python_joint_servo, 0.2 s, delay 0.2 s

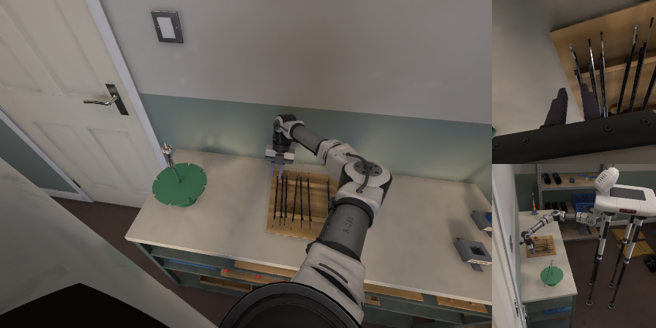R joints 13 85 -102 66 -80 89 34, 772 205 60, -26 -6 -96, 32 -95 -2, 22. Torso joints 677. Base. Head 30 47. Camera 239 40 708, 59 34 -73, 50 -87 0
arm.servo_j([0.221, 1.475, -1.777, 1.157, -1.400, 1.555, 0.595])
arm.gripper.move(0.022)
torso.move(0.677)
base.move(0.000, 0.000, 0.000)
head.move(0.525, 0.821)

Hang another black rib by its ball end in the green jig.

arm.servo_j([0.173, 1.466, -1.793, 1.052, -1.399, 1.600, 0.513])
